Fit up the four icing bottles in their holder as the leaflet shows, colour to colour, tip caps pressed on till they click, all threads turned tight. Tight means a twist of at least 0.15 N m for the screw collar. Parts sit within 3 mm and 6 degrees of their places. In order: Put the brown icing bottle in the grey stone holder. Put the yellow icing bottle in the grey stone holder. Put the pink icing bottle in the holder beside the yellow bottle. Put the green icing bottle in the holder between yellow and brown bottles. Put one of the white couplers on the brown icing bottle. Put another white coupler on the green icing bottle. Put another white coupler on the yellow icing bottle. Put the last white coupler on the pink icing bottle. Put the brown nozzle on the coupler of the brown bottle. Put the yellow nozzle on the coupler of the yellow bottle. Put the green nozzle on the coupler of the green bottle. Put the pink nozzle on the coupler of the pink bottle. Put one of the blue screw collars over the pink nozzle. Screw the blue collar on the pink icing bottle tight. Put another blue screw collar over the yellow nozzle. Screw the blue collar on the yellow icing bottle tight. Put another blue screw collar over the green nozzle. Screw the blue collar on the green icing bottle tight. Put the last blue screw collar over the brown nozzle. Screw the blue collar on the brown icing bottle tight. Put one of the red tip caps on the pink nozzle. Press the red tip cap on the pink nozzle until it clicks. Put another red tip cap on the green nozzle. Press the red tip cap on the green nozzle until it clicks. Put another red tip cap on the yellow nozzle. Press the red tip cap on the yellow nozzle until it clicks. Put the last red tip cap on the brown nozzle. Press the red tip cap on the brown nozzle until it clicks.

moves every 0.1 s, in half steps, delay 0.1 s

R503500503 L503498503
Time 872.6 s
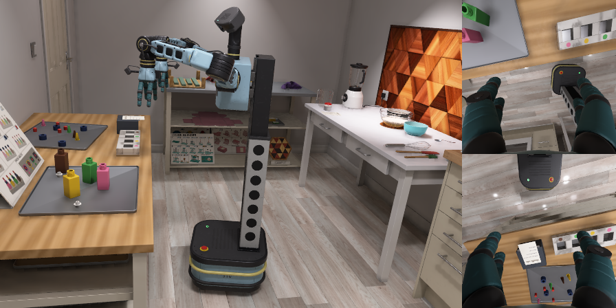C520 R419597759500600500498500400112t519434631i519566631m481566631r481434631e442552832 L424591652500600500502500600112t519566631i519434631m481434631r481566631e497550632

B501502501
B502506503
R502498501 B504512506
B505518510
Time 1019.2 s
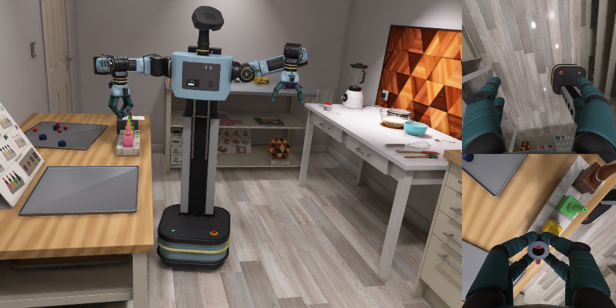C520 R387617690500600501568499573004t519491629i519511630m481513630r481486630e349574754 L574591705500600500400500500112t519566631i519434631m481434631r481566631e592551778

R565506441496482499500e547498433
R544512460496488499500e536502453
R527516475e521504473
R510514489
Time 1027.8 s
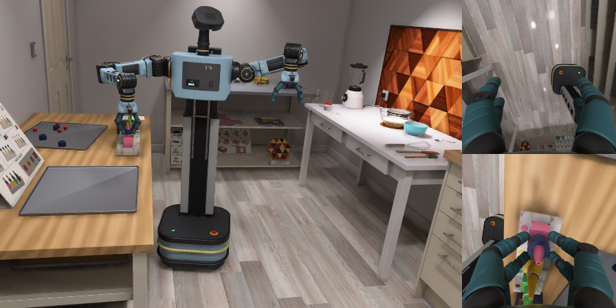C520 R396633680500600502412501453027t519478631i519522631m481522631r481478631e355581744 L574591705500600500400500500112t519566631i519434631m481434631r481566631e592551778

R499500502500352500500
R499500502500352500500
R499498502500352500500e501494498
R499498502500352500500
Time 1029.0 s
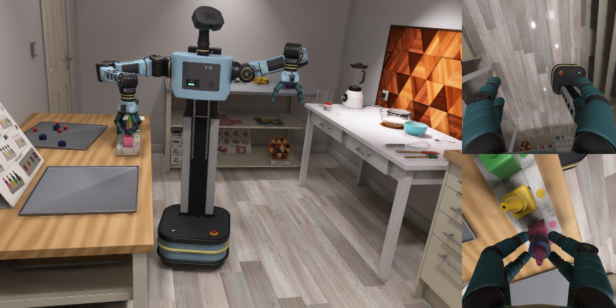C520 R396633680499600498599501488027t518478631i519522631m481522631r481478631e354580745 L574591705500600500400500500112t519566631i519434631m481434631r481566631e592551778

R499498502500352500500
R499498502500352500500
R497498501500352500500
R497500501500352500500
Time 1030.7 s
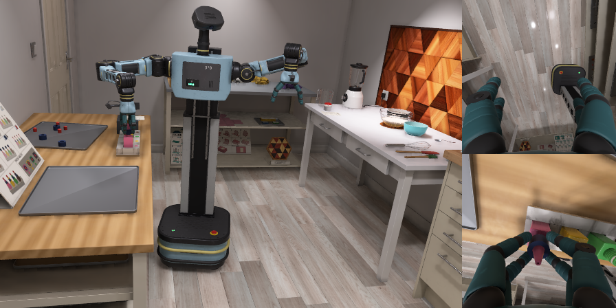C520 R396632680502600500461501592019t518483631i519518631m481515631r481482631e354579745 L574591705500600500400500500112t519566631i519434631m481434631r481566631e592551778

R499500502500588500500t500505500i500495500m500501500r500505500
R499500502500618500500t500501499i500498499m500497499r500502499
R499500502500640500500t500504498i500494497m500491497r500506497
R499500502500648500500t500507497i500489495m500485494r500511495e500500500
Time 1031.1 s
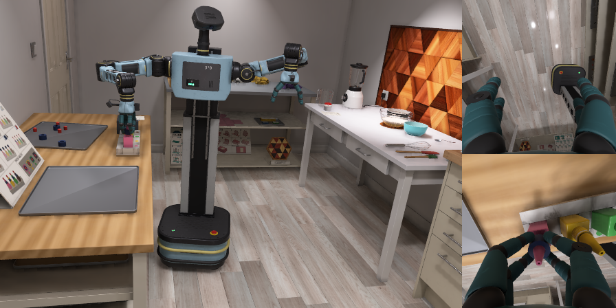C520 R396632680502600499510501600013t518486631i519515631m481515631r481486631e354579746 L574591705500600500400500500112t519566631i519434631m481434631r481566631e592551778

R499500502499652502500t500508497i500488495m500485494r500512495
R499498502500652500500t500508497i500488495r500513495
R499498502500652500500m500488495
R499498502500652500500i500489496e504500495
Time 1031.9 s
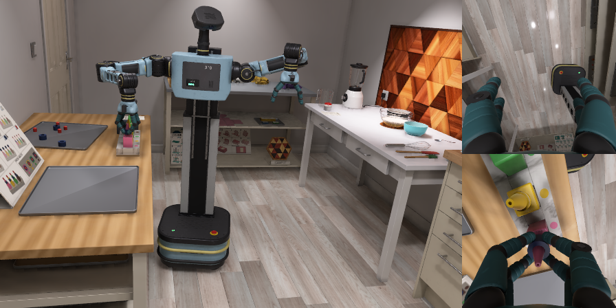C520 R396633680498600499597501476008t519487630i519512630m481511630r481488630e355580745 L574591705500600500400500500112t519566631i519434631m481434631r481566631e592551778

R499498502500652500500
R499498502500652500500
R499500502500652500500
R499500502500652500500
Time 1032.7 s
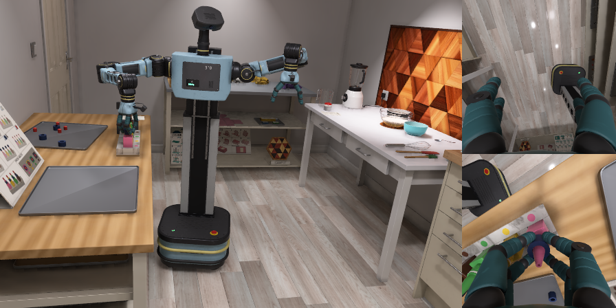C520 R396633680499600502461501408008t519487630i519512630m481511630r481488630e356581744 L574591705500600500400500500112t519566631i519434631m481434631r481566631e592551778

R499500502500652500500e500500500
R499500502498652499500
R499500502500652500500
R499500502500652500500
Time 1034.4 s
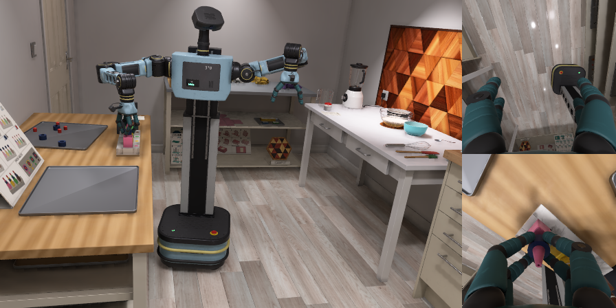C520 R396633680501600501419500559011t519486630i519514630m481513630r481486630e355581745 L574591705500600500400500500112t519566631i519434631m481434631r481566631e592551778

R499498502500370500500t500492500i500508500m500509500r500492500
R499498502498358499500t500493501m500509501r500494501
R499498502498354499500t500497501i500503501m500504501r500497501
R499498502500352500500t500500501e504496495
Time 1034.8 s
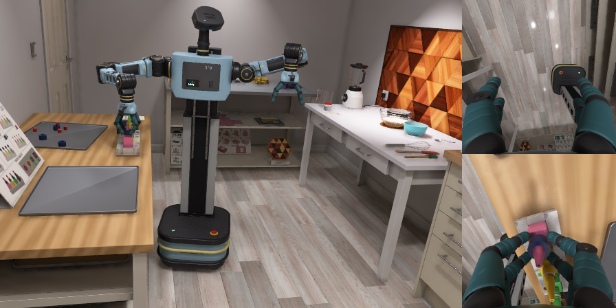C520 R396633680501600502400501497026t519479630i519521630m481521631r481479630e355582744 L574591705500600500400500500112t519566631i519434631m481434631r481566631e592551778

R499498502500352500500m500499500
R499498502500350500500
R499500502500350500500
R499500502500352500500e501496498
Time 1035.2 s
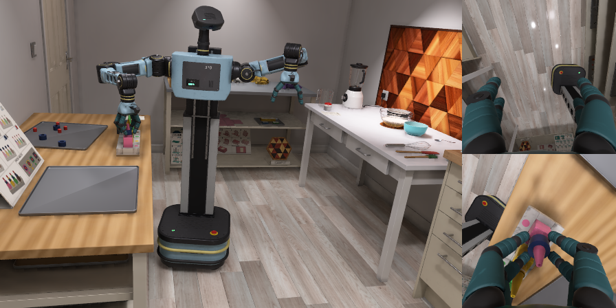C520 R396633680499600502436501423027t519478631i519521631m481522631r481478631e356581744 L574591705500600500400500500112t519566631i519434631m481434631r481566631e592551778

R499500502500352500500
R499498502500352500500
R499498502500350500500
R499498502500350500500e497494503
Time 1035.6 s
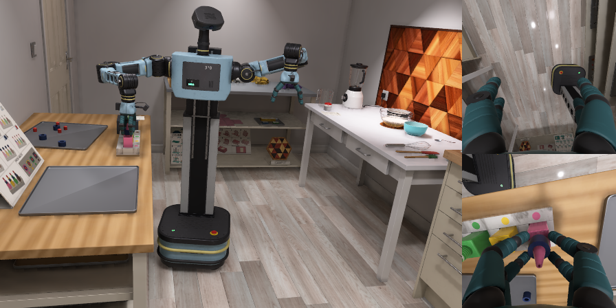C520 R396633680498600500515501401027t519478631i519521631m481522631r481478631e355581744 L574591705500600500400500500112t519566631i519434631m481434631r481566631e592551778

R499500502502352501500
R499500504502352501500
R499500502500352500500
R499498502500350500500
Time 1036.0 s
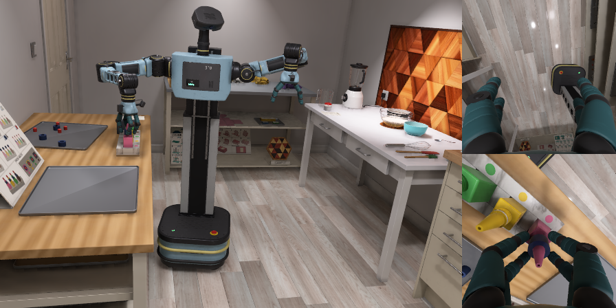C520 R396633680498600499584501446027t519478631i519521631m481522631r481478631e355580745 L574591705500600500400500500112t519566631i519434631m481434631r481566631e592551778

R499498502500350500500e497492503
R499498502500352500500
R499498502500352500500
R499498502500352500500
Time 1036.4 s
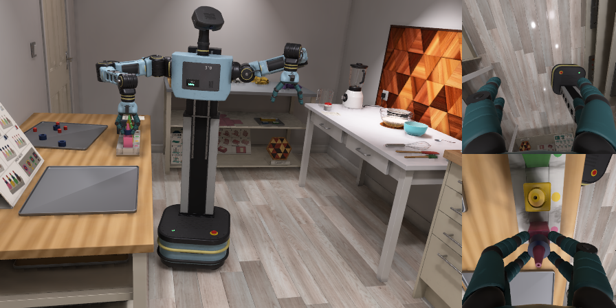C520 R396633680500600498596501528027t519478631i519521631m481522631r481478631e354580745 L574591705500600500400500500112t519566631i519434631m481434631r481566631e592551778

R499500504500350500500
R499500504500350500500
R497498501500352500500e500498500
R497498501498352499500
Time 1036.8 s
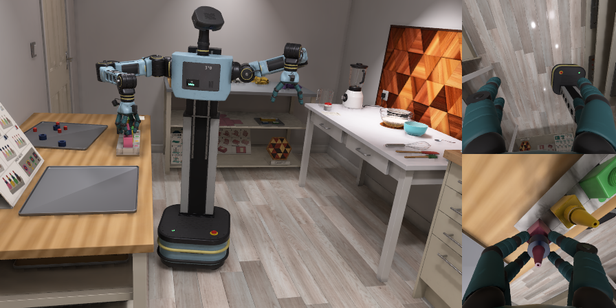C520 R396633680501600499543501590027t519478631i519521631m481522631r481478631e354580746 L574591705500600500400500500112t519566631i519434631m481434631r481566631e592551778

R499498502498360499500
R499498502500398500500
R499498502500444500500
hold
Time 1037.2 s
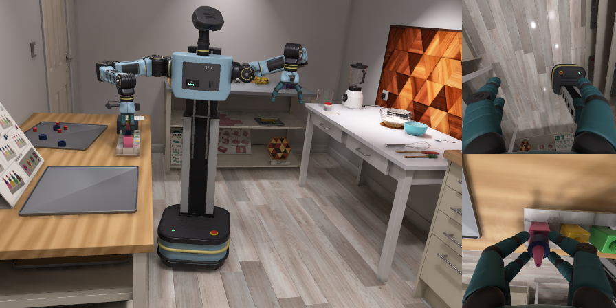C520 R396633680502600500467501594027t519478631i519521631m481522631r481478631e354580745 L574591705500600500400500500112t519566631i519434631m481434631r481566631e592551778

hold
hold
hold
R499500502500502500500t500506500i500494500m500495500r500505500
R499500502500508500500
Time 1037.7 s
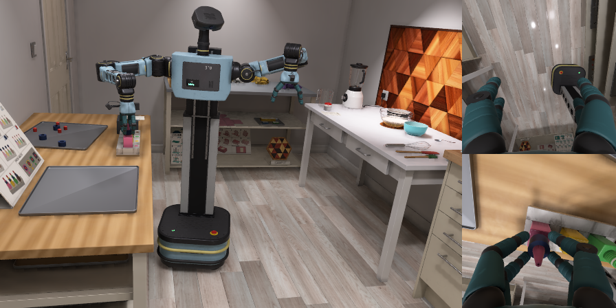C520 R396633680502600500459501591027t519479631i519521631m481522631r481479631e354580745 L574591705500600500400500500112t519566631i519434631m481434631r481566631e592551778

R499500502500526500500t500506500i500494500m500495500r500505500
R499500502500550500500t500505500i500494500m500495500r500505500
R499500502500586500500t500504500m500495500r500505500e501494498
R499500502500618500500t500502499i500497499m500498499r500502499
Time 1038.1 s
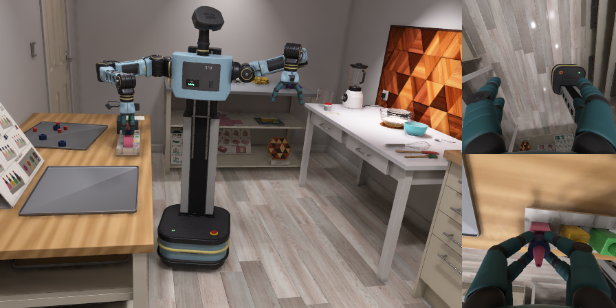C520 R396633680502600500475501597013t519486631i519515632m481516631r481484631e354580745 L574591705500600500400500500112t519566631i519434631m481434631r481566631e592551778

R499500502500640500500t500505498i500493497m500493497r500507497
R499500502500650500500t500508496i500488494m500488495r500511495
R499500502500652500500t500509496i500486494m500486494r500513495
R499500502500652500500r500513495
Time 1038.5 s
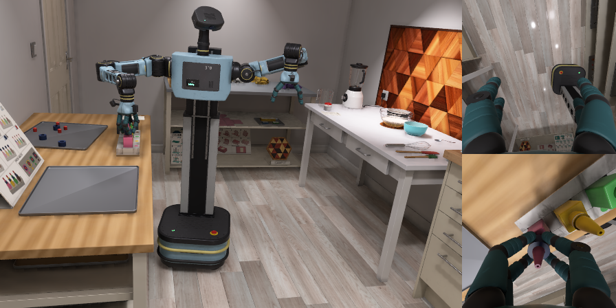C520 R396633680501600499549501587006t519489630i519511630m481514630r481487630e354579746 L574591705500600500400500500112t519566631i519434631m481434631r481566631e592551778

R499498502500652500500e504500495
R501500503500652500500
R501500503500652500500
R501500503500652500500
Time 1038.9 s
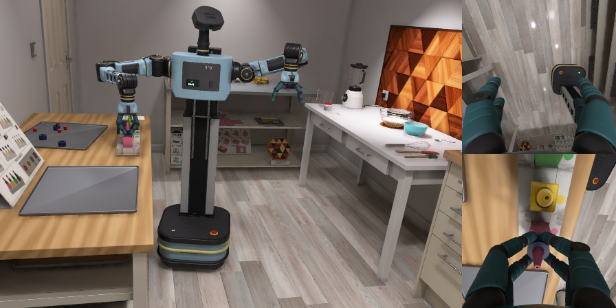C520 R396633680499600498598501519004t519490629i519510630m481513630r481487630e354580745 L574591705500600500400500500112t519566631i519434631m481434631r481566631e592551778

R499500502500652500500e504500495
R499498502500652500500
R499498502500652500500
R499500502500652500500
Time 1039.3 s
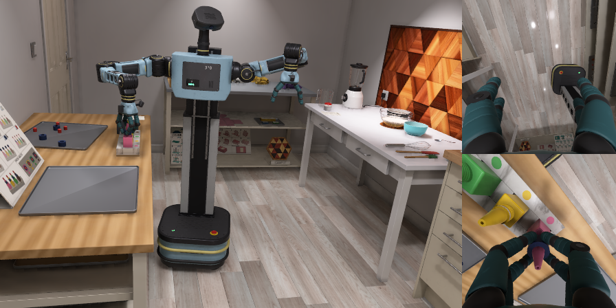C520 R396634680498600499578501438004t519490629i519510630m481513630r481487630e355580745 L574591705500600500400500500112t519566631i519434631m481434631r481566631e592551778

R499500502500652500500
R499500502500652500500e504500495
R499500502500652500500
R499498502498652499500
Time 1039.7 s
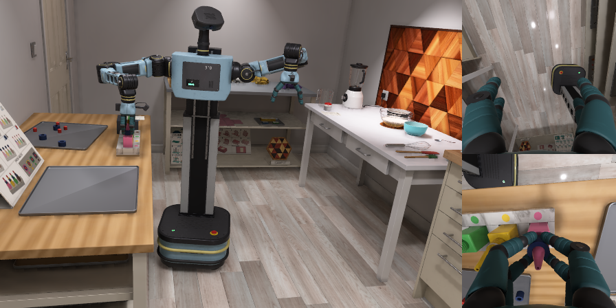C520 R396634680498600501503502400004t519490629i519510630m481513630r481487630e356581744 L574591705500600500400500500112t519566631i519434631m481434631r481566631e592551778

R499498502498652499500
R499498502498652499500
R499500502500652500500e500500500
R499500502500652500500
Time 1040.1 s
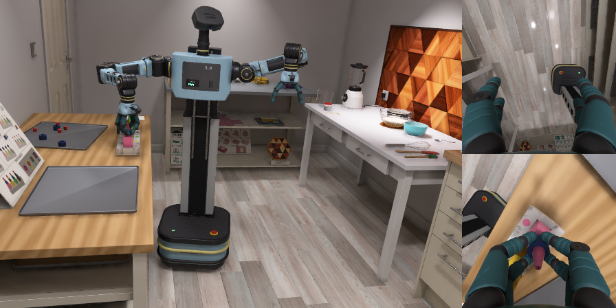C520 R396634680500600502426501433004t519490629i519510630m481513630r481487630e356582744 L573591705500600500400500500112t519566631i519434631m481434631r481566631e592551778

R499500502500652500500
R499500502500652500500
R499500502500652500500
R499500502499644502500e496498505
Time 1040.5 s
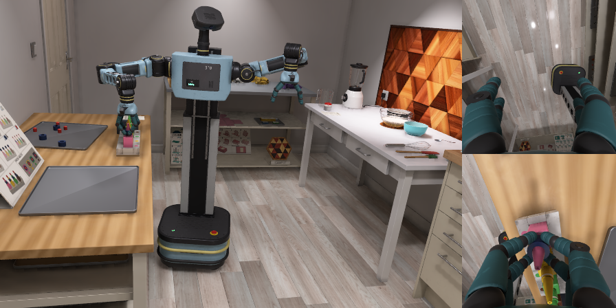C520 R396634680502600502401501512004t519490629i519510630m481513630r481487630e355582744 L574591705500600500400500500112t519566631i519434631m481434631r481566631e592551778

R499500502499604502500
R499500502500558500500
hold
hold
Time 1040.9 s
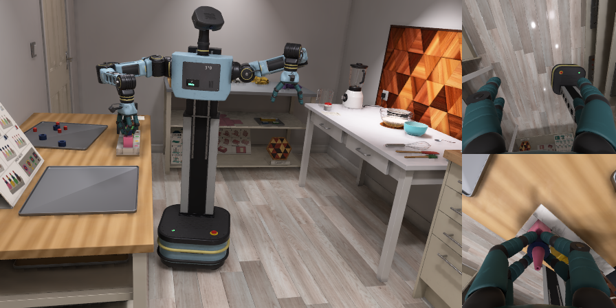C520 R396634680502600501423501563004t519490629i519510630m481513630r481487630e355582745 L574591705500600500400500500112t519566631i519434631m481434631r481566631e592551778

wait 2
R499500502499496502500t499504498i500491496m500490496r500510496
R499500502499488502500t499498500i500499499m500497499r500503498
R499498502500460500500t499491501i500508500m500505500r500495500
R499498502500428500500t499489502i500511501m500508501r500492501
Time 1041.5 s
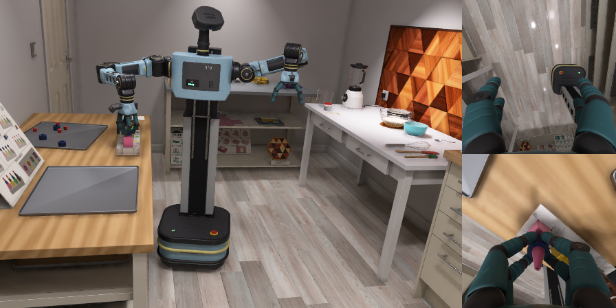C520 R396634680502600501422501562005t519489629i519511630m481513630r481486630e355582745 L574591705500600500400500500112t519566631i519434631m481434631r481566631e592551778

R499500502500394500500t499489502i500512501m500509501r500492501
R499500502500372500500t500494501i500508501m500506501
R499498502500360500500t500498500i500503500m500502500r500498500
R499498502501356498500t500501500
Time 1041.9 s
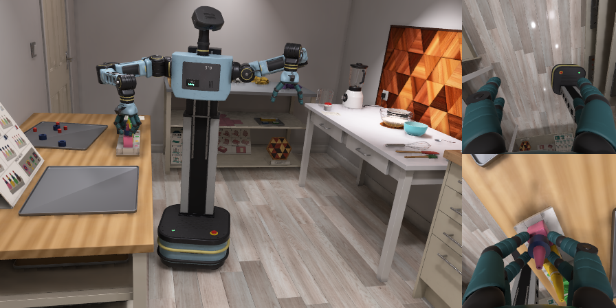C520 R396634680501600502401500517028t518478631i519522631m481521631r481479631e355582744 L574591705500600500400500500112t519566631i519434631m481434631r481566631e592551778

R499498502501354498500i500499500e501492498
R499500502501354498500
R499498502498352499500
R499500502500352500500
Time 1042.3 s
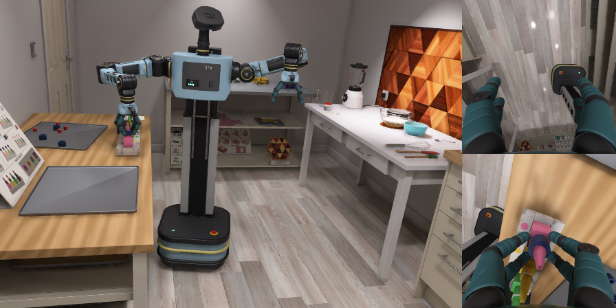C520 R396634680500600502421501439027t518478631i519522631m481521631r481478631e356581744 L574591705500600500400500500112t519566631i519434631m481434631r481566631e592551778

R499498502500352500500
R499500502500354500500
R499498502500354500500e497492503
R499500504500352500500
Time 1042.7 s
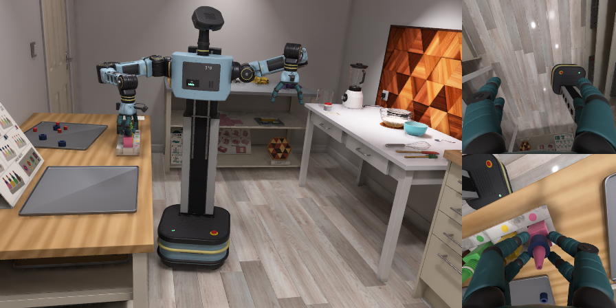C520 R396634680498600501492501400027t518479631i519522631m481521631r481478631e356581744 L574591705500600500400500500112t519566631i519434631m481434631r481566631e592551778

R499498504500352500500
R499498504500352500500
R499498502500354500500
R499500502500354500500
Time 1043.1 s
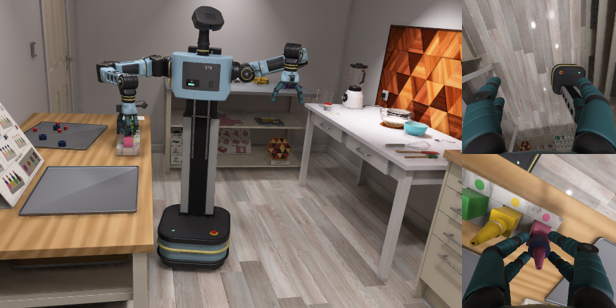C520 R396634680498600499569501428027t518479631i519522631m481521631r481478631e355580745 L574591705500600500400500500112t519566631i519434631m481434631r481566631e592551778

R499500502500354500500e501494498
R499500502500352500500
R499498502500352500500
R499498502500352500500
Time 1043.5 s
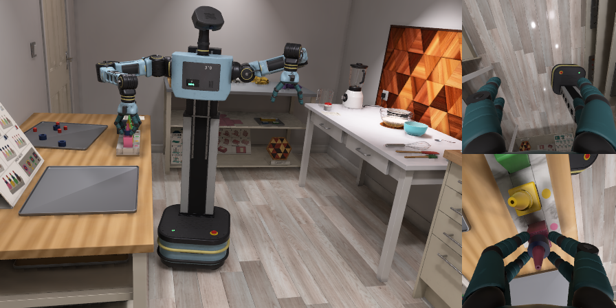C520 R396634680499600498600501502027t518479631i519522631m481521631r481478631e354580745 L574591705500600500400500500112t519566631i519434631m481434631r481566631e592551778

R499498502500354500500
R499498502500354500500
R499500502500352500500e501494498
R499500502500360500500
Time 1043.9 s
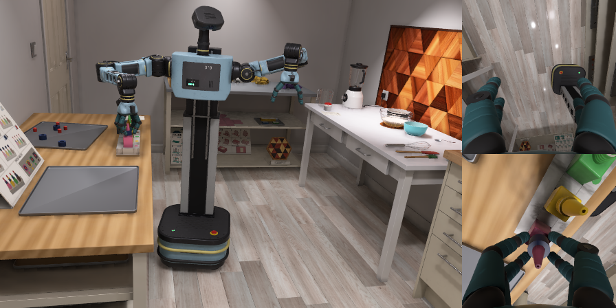C520 R396634680501600498565501576027t518479631i519522631m481521631r481478631e354580746 L574591705500600500400500500112t519566631i519434631m481434631r481566631e592551778

R499498502498398499500
hold
hold
R499500504500496500500
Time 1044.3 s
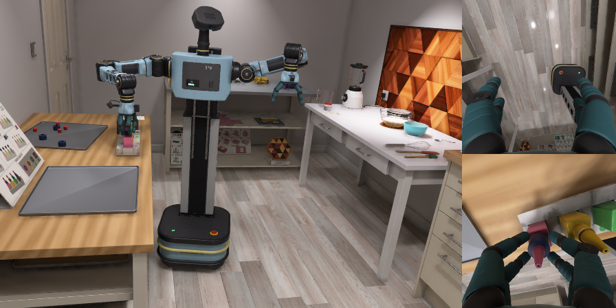C520 R396634680502600499507501600027t518479631i519522631m481521631r481478631e354579746 L574591705500600500400500500112t519566631i519434631m481434631r481566631e592551778

hold
hold
R499500502500502500500t500505500i500491500m500491500r500505500
R499498502500508500500
R499498502500526500500t500506500i500496500m500496500
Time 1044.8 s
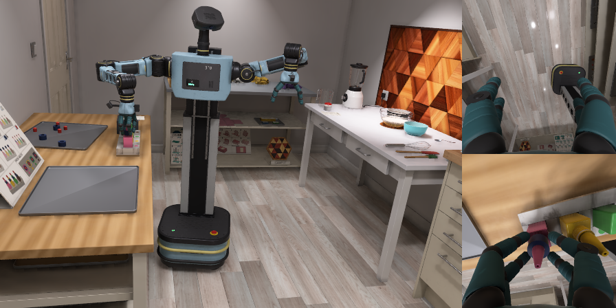C520 R396634680502600499505501600025t518479631i519520631m481520631r481479631e354579746 L574591705500600500400500500112t519566631i519434631m481434631r481566631e592551778

R499498502500550500500t500506500i500496500m500496500r500505500
R499500502500584500500t500501499m500500501r500505500
R499500502500610500500i500499500m500501500
R499500502499628502500t500505498i500494498m500493497r500505498
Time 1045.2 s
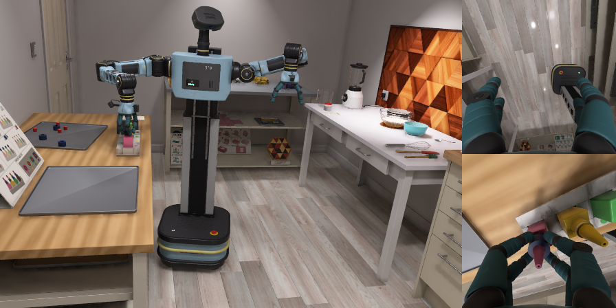C520 R396634680502600499528501596013t518485632i519514631m481515631r481485631e354580746 L574591705500600500400500500112t519566631i519434631m481434631r481566631e592551778

R499500502499634502500t500511497i500487495m500486494r500512495e504500495
R499500502500638500500t500514495i500481491m500480491r500517492
R499500502500638500500r500517492
R499500502500638500500i500482492r500517492
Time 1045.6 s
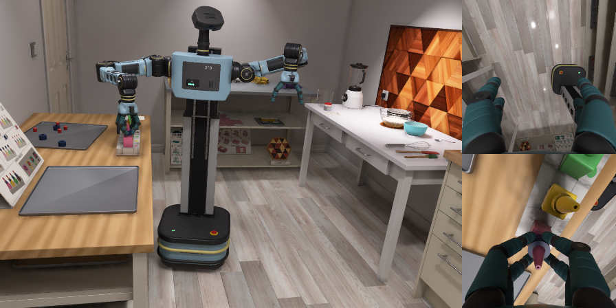C520 R396634680500600498586501552007t519489630i519512630m481513630r481488630e354580746 L574591705500600500400500500112t519566631i519434631m481434631r481566631e592551778

R499500502500638500500i500483492e504496493
R499500502500638500500t500510496
R500498500498638499500m500484493
R500498500498638499500
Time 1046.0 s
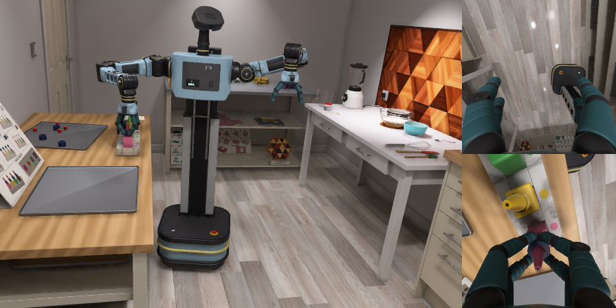C520 R396634680498600499597501476005t519489630i519511630m481512630r481488630e355580745 L574591705500600500400500500112t519566631i519434631m481434631r481566631e592551778

R499500502500638500500
R499500502500638500500
R499500502500634500500
R499500502500620500500
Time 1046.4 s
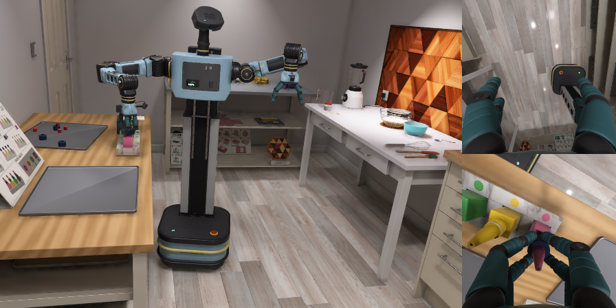C520 R396634680498600500552501415005t519490630i519511630m481511630r481488630e355581744 L574591705500600500400500500112t519566631i519434631m481434631r481566631e592551778

R499500502498604499500e500498500
R499500502498592499500
R499500502500586500500
R499500502500584500500
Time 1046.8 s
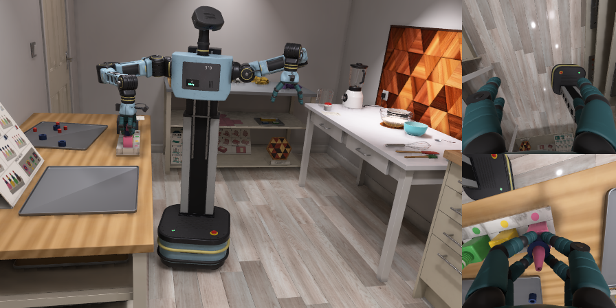C520 R396634680498600501491501400005t519490630i519511630m481511630r481488630e355581744 L574591705500600500400500500112t519566631i519434631m481434631r481566631e592551778

R499500502500584500500
R499500502500584500500
R499500502500584500500
R499500502500584500500t499506498i501489495m501490496r501511495
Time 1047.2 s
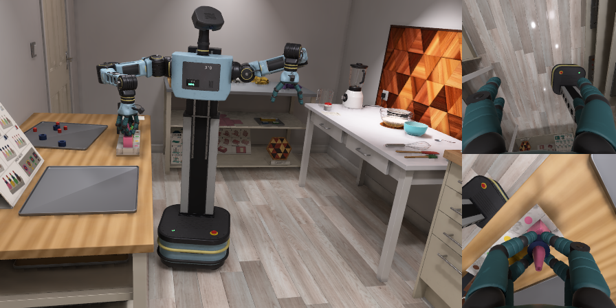C520 R396634680499600502446501416004t519490630i519510630m481511630r481488630e356582744 L574591705500600500400500500112t519566631i519434631m481434631r481566631e592551778

R499500502500584500500i501490496m501490496r501510496e500500500
R499500502500586500500t499508497i501488495m501487495r501512495
R499500502500582500500t499509496i501486494m501485494r501514494
R499500502500498500500t499510495i501485493m501483492r501514493
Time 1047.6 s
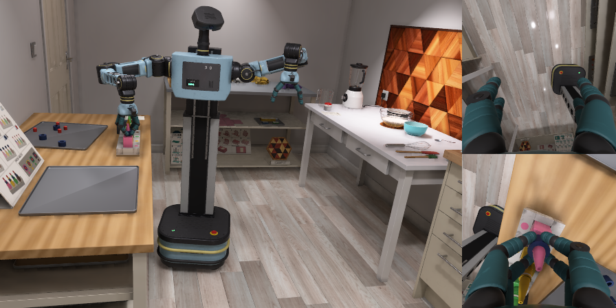C520 R396634680500600502413501450005t519489630i519510630m481512630r481489630e356582744 L574591705500600500400500500112t519566631i519434631m481434631r481566631e592551778

Ri501486493m501483492r501514493
Ri501486493m501483492r501514493
Ri501485493m501485493r501515493
hold
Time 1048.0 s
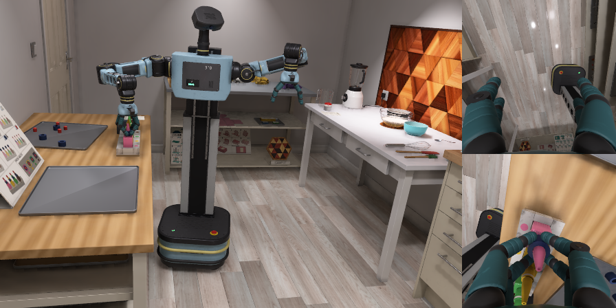C520 R396635680500600502413501450004t519490629i519510630m481511630r481488630e356582744 L574591705500600500400500500112t519566631i519434631m481434631r481566631e592551778

Rt499508497i501486494m501487494r501513494
R499498502t500504499i500494498m500494498r500506498
Rt500499500i500501500m500501500r500499500
R499496502t500498500i500503500m500503500r500497500
Rt500496500i500504500m500504500r500496500
R499492502t499486500i500514500m500514500r500487500
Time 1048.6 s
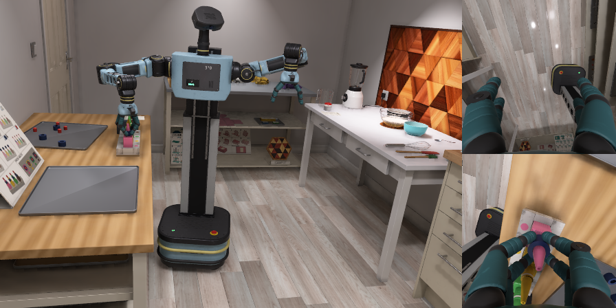C520 R396634680500600503414501449008t520488630i519512630m481513630r481487630e356582744 L574591705500600500400500500112t519566631i519434631m481434631r481566631e592551778

R499482502t499474500i500526500m500525500r500475500
R499458502t499478501i500527500m500524500r500476500
R499428504499498502500t500488501i500514500m500513500r500487500
R473416519497490501500t500498501i500503500m500503500r500497500
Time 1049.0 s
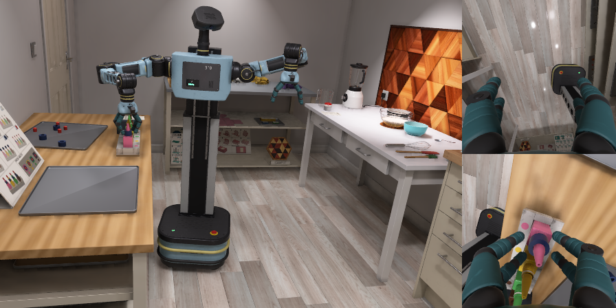C520 R396632680500600503414501449049t519467630i519532631m481532631r481468631e356582744 L574591705500600500400500500112t519566631i519434631m481434631r481566631e592551778

R438420541499480502500
R399446564500466500500
R376472580500456500500
R362500588501446498500
